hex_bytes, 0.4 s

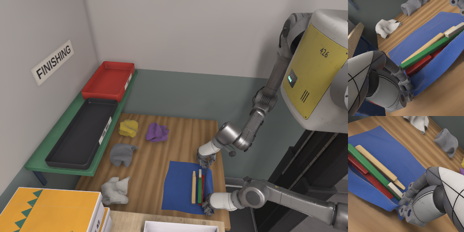R 201 834 579, 21 98 0, -98 21 -2, 0, tips 18 48 132, 24 61 135, 6 58 134, -11 55 132. L 205 871 381, -7 100 1, 99 7 -14, 0, tips 18 -47 132, 24 -61 134, 7 -61 133, -11 -59 131. Base. Camera 885, 3 66 75, 100 -4 0

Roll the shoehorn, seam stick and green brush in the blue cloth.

800800800800800800FFF8008008008008008008008008008008008008077D67947937FD7FDFFF800800800800800800800800800800800800800800800
